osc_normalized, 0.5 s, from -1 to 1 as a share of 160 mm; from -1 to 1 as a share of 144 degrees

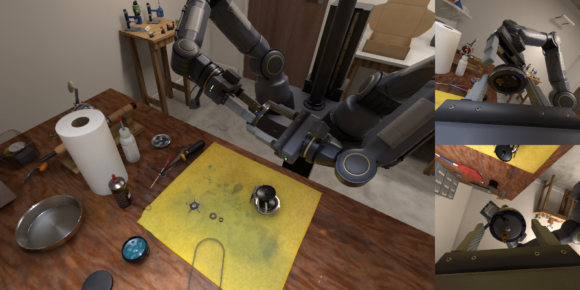R 469 -48 250, -1 92 -39, -91 -17 -39, 91. L 469 -28 244, -16 -99 4, -91 16 39, 69. Base. Camera 912 147 594, -60 -41 -69, -56 83 0

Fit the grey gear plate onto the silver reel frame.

[0.001, 0.026, -0.014, 0.000, 0.000, 0.002, -0.65, 0.000, 0.000, 0.000, 0.000, 0.000, 0.000, -0.15, 0.000, 0.000, 0.000]
